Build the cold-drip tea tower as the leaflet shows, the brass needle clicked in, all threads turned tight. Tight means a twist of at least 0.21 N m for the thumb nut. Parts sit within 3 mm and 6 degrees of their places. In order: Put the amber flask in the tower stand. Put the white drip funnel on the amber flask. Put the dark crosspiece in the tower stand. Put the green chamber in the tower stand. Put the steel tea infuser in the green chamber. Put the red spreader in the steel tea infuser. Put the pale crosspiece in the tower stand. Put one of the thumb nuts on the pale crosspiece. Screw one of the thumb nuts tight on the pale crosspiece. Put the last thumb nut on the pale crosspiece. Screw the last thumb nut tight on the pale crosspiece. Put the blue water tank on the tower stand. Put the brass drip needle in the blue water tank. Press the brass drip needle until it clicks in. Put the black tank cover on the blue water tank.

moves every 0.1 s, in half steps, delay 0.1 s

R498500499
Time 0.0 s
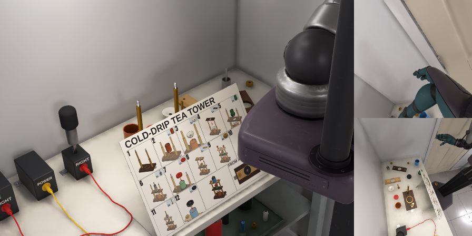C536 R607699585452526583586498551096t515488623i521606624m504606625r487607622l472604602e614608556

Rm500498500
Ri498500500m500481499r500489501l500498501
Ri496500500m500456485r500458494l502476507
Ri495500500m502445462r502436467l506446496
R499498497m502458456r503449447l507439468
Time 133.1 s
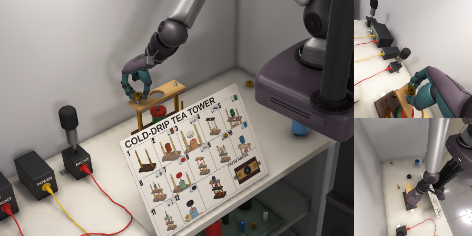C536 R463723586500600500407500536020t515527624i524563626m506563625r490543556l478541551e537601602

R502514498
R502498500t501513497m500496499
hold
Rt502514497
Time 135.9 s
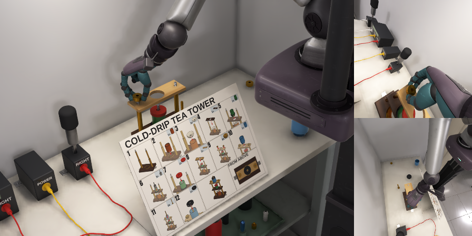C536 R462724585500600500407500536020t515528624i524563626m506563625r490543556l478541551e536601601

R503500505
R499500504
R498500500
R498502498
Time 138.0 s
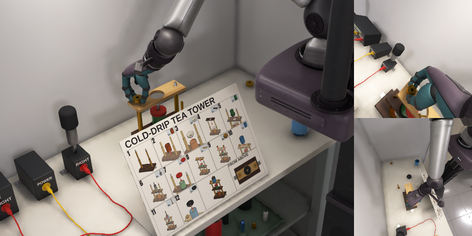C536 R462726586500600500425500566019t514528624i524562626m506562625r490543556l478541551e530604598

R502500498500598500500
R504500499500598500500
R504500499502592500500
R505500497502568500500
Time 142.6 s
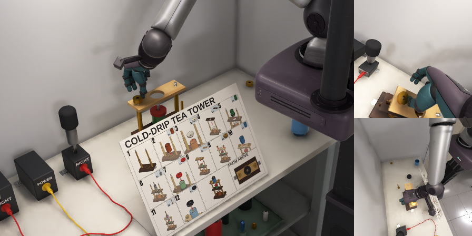C536 R461726591500600501446500584044t507520623i524579625m506580626r490540566l479539560e526606597

R452500497t507492501
R459498523t510498501e495520507
R480498543t510504501e509512518
R505498552t507509501
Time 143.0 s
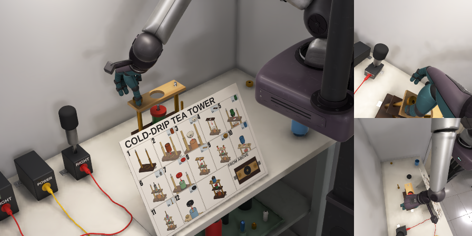C536 R454726590500600500445500584062t512503624i524579625m506580626r490540566l479539560e524609596

R531498544t503512500
R550498527t497513500
R556500504t493512500
R554500482t486508500
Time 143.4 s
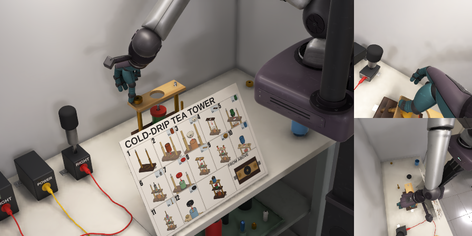C536 R456726595499600500446500584050t533515624i524579625m506580626r490540566l479539560e527607599

R537502464t479501500
R517502450t480490502
R503502452t483481502
R497502463t490476503
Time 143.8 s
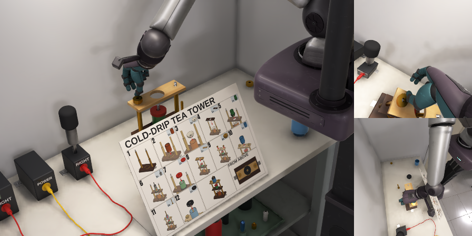C536 R461726592500600501447499585030t511535621i524579625m506580626r490540566l479539560e527606597

Rt498474502
Rt504482501
Rt508496501
Rt508504501
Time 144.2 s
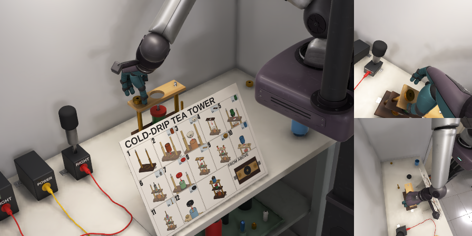C536 R460726588500600500445500584058t507507623i524579625m506580626r490540566l479539560e525606596

Rt507507501
Rt504506500
R494498499
R476500500
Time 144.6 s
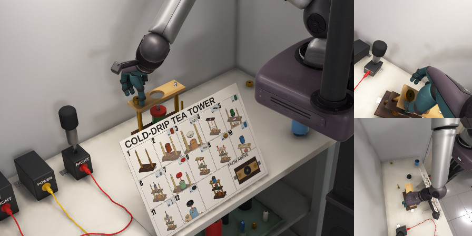C536 R460726588500600500445500584052t514513624i524579625m506580626r490540566l479539560e525606596

R464500508
R461500523t501503500
R472498542
R490498557t500506500
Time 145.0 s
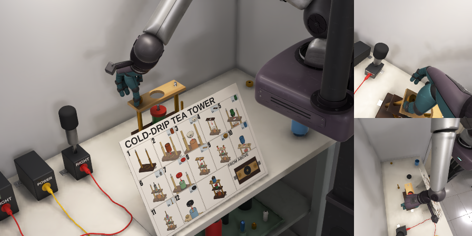C536 R455727589500600500445500584055t516510624i524579625m506580626r490540566l479539560e524608596

R515498560t498508500
R548498549e537490529
R568500519t493504500
R571500480t494500500
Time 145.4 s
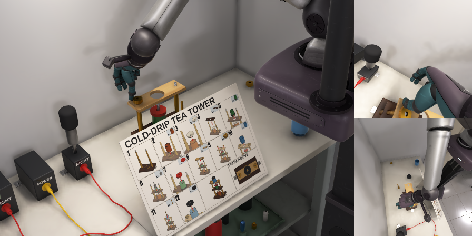C536 R457727598500600500446500584046t517518624i524579625m506580626r490540566l479539560e528607600

R544498451t499497500
R505498440
R471498450t501497500
R453500469t501498500
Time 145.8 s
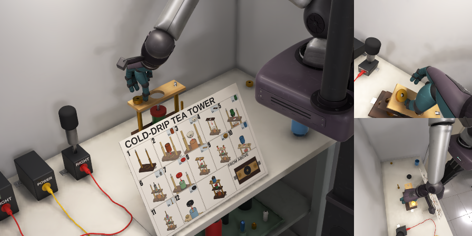C536 R462727591500600500445500584049t513516624i524579625m506580626r490540566l479539560e527606598

R451498491
R454498516t504503500
R468498539t504506500
R487498559t503507500
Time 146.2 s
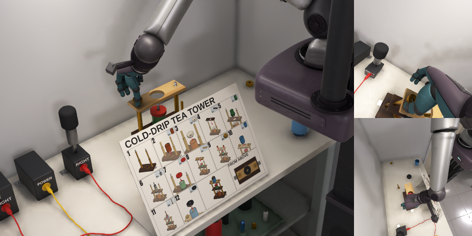C536 R455727589500600500445500584056t515509624i524579625m506580626r490540566l479539560e524609596

R517498562t501508500
R548498551t498508500e537490529
R567498521t494505499
R571500480t493500500
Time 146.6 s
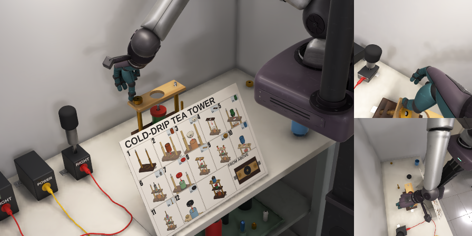C536 R457727597500600500446500584046t520519624i524579625m506580626r490540566l479539560e528607600

R543498453t496497500
R505500442t499496500
R472500452
R453500469
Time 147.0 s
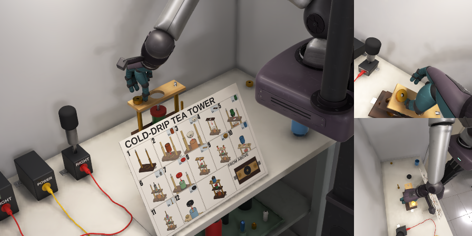C536 R462727591500600500445500584049t514516624i524579625m506580626r490540566l479539560e527607598

R449498491t503499500
R454498516t505502501
R468498539t505506501
R489498559t504508500
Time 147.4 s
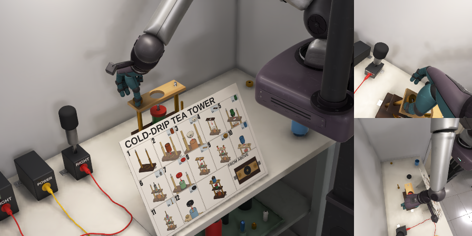C536 R455727589500600500445500584056t515509624i524579625m506580626r490540566l479539560e524609596

R517498560t501507500
R548498549t497507499e535490529
R567498521t494503500
R569498480t494500500
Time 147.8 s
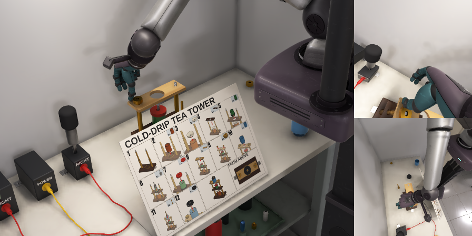C536 R457727597500600500446500584045t519519624i524579625m506580626r490540566l479539560e528608600

R543498453t496497500
R505500440t499497500
R472500450t500497500
R453500469
